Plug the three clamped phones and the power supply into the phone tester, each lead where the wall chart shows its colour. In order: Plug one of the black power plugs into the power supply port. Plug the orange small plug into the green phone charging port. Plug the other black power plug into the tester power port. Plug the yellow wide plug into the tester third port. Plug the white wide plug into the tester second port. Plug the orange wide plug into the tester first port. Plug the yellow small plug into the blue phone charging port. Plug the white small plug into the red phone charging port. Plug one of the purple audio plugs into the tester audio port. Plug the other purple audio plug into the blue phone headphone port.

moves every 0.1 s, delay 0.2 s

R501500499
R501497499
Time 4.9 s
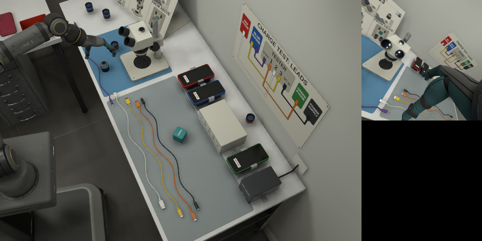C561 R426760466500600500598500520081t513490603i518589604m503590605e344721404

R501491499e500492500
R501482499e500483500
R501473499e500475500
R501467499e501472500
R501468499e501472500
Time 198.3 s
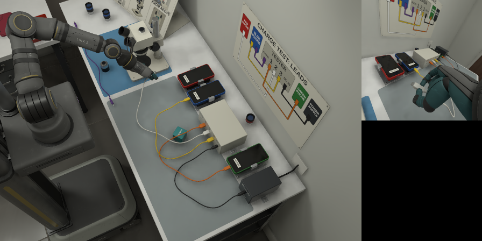C561 R473799468531590531569501428002t515529590i515550592m506538552e370724460

R515529491500520501500i501494496
R517535499500517501500
R517536507501511501500t501508496i502492495
R515533511500507500500t501509496i502491495
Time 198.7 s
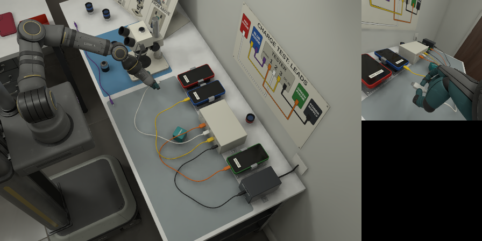C561 R478808463537590523549502413002t515529590i515550591m506538552e375737464

R512525511t501511495i502489494
R508519509500501500500t501512494i502488493
R506513507t501511494i502489493
R504508505t500506497i501493496
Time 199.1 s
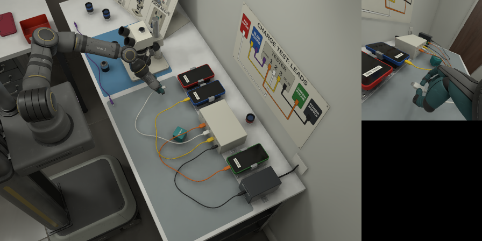C561 R482818467539590519542501409002t515529590i516550591m506538552e381746465

R503504503
Ri499494497
hold
hold
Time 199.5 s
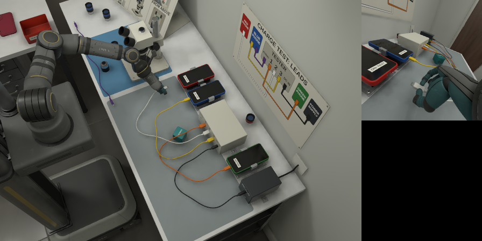C561 R484821468539590520542502409002t515529590i515550591m506538552e383747465

hold
Re504489501
hold
Re516472500
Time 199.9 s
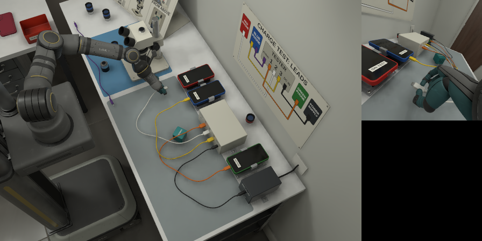C561 R484821468539590520542502409002t515529590i516550591m506538552e383747466

Re520469499
Re522465497
Re521472496
Re520475495
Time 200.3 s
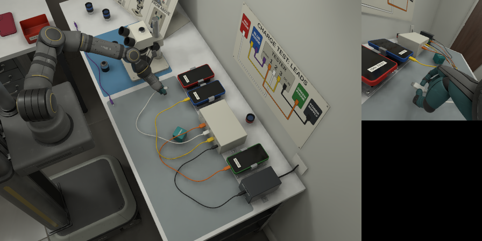C561 R484821468539590520542502409002t515529590i516550591m506538552e388738465

hold
hold
hold
hold
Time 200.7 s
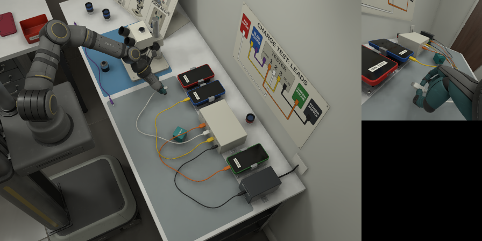C561 R484821468539590520542502409002t515529590i516550591m506538552e393732464

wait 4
R505500501
R510500504500499501500
R518501509500497502500
R524501513500496502500
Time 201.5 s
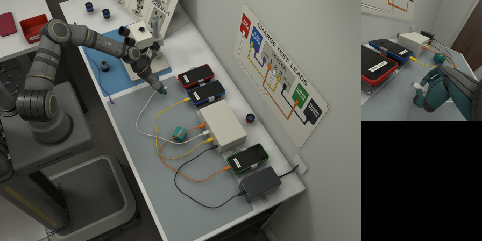C561 R484821469539590520542502409002t515529590i516550591m506538552e394732464

R526501514500496502500t502507497
R524501512500497502500
R518500508
R512499505
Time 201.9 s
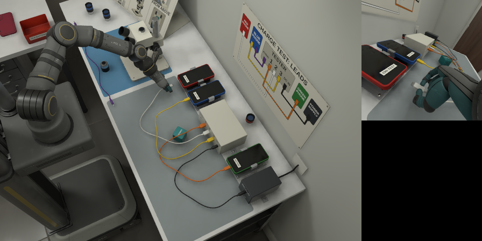C561 R491822473536591521545503411002t515529590i516550591m506538552e401734463

R507500503
R504500502
R504500501
R504499500
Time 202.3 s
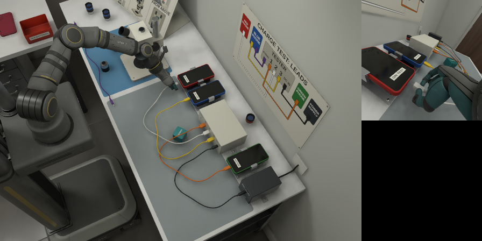C561 R495822475535591521546503411002t516529590i516550591m506538552e404736462

hold
R503500500
R503499501
R503499501500501500500
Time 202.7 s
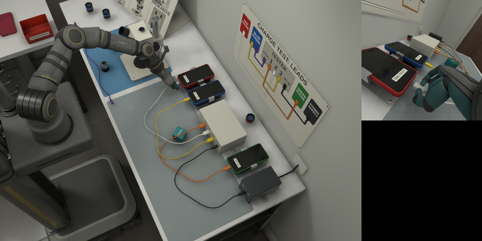C561 R496822475535591521546503411002t516529590i516550591m506538552e405736462

R502499501
Rt501509496i501492496
Rt501510495i501491495
Rt501512494i502489494
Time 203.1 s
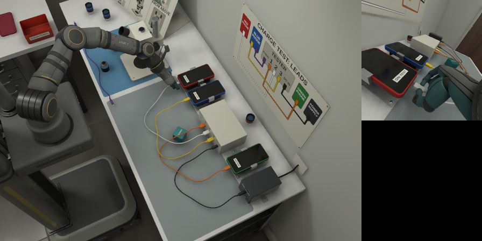C561 R497822475535591521545503411002t516529590i515550591m506538552e406737462

Rt502513493i503488493
Rt502514492i503487492
Rt503518489i504484489
Rt504526481i506477481m500500501
Rt504527479i506476479
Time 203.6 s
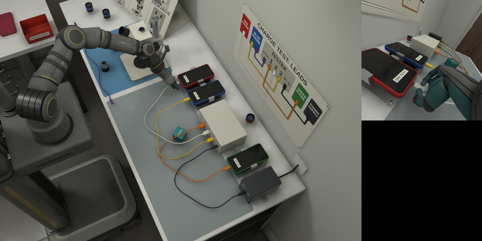C561 R497822475535591521545503411002t516529590i515550591m506538552e406737462

R502500501i506475479
Rt504527478
R503500501m500500499
R504500501500501500500
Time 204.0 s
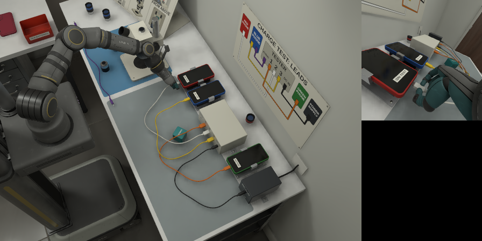C561 R497822476535591521545503411001t516530590i515550591m506538553e406737462

hold
R505499500
R505499501
R505498501501501500500
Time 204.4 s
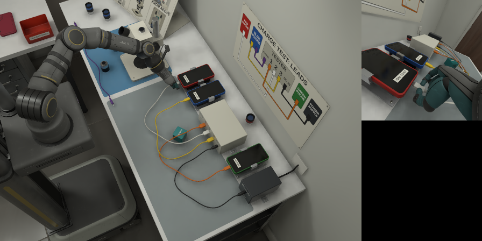C561 R497822476535591520544503410001t516530591i515550592m506538552e406737462

R505499502i507474477
R505500502
hold
R504501502500500500500
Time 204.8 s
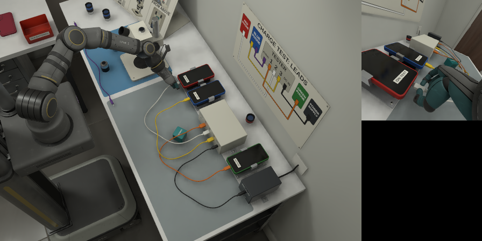C561 R497821476536591521544503410001t515530591i515551592m506538552e406737462

R504500501
hold
hold
hold
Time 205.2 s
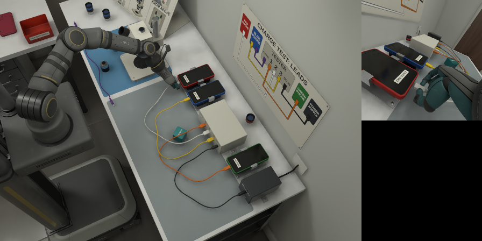C561 R497822476536591520543503410001t514530591i515551592m506538552e407737462

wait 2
R504500503
R504501504
hold
R505502502500500500500
R505501501
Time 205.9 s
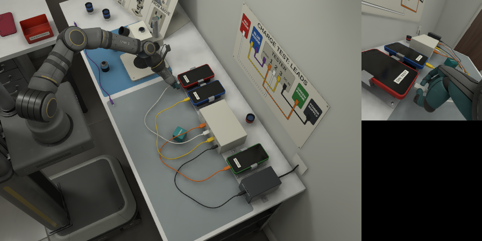C561 R497822476536591520543503410001t515530591i515551592m506538552e407738462

R505500500500501500500
R505498501
R505497502
R504498502
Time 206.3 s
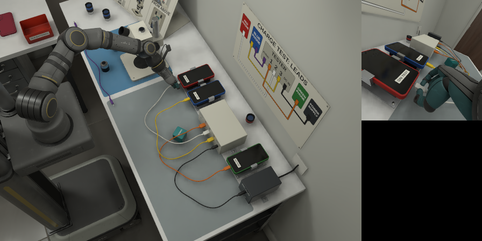C561 R498822476536591520543503410001t514530591i515551592m506538552e407738462

R504500502
hold
hold
hold
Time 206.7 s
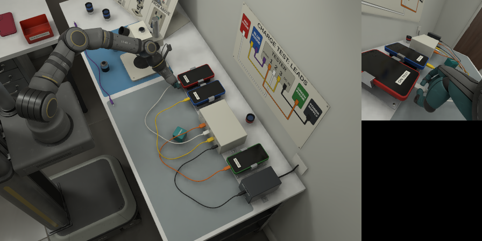C561 R498822476536591519542503409001t514530591i515551592m506538552e408739462

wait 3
R503500502
R504500502
R504500503
R505499503
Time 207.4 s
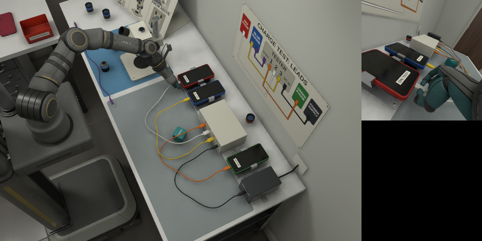C561 R498822476536591519542503409001t514530591i515551592m506538552e408739462

R506500503
hold
R506500505
R505500506
R505500505
R505500503
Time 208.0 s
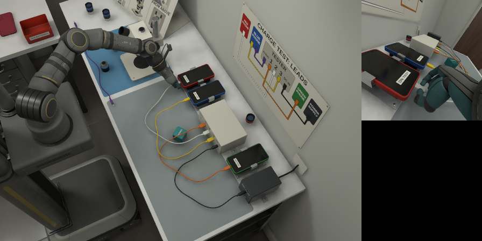C561 R498822477536591519542503409001t513531591i515551592m506538552e408739461

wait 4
R505500503
hold
hold
hold
R503500501t503515490i503484490
R502500500t501500500i500499500
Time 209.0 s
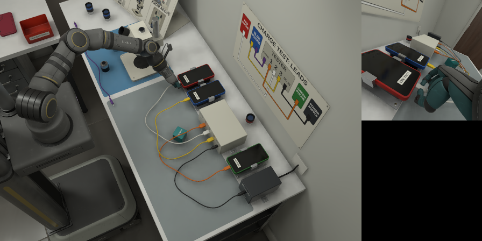C561 R499822477536591519542503409001t513531590i515551592m506538552e408739461

Rt500499500i500501500
Rt500498500i499502500
Rt500498500i499502500
R500499499t500497500i499503500
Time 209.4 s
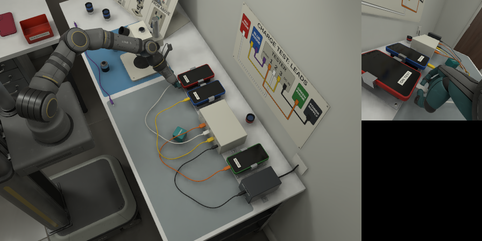C561 R499822477536591520542503409003t513529590i515553593m506538552e408739461

R498494498t500497500
R497488497t501497500i500500499m500499504
R493479493m500498506
R488470487t501499500m500498506
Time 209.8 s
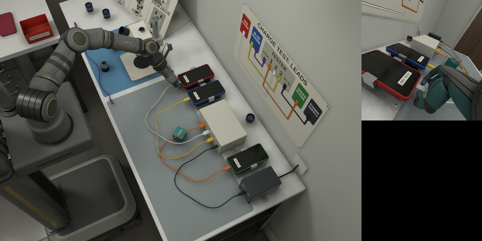C561 R499821477536591520542503410007t513526590i514555592m506537553e408738462

R479462478500501500500t501500500i500499500m500500505e477457497
R470458473500503500500m500501504
R459457473499508501500
R450459476499514501500
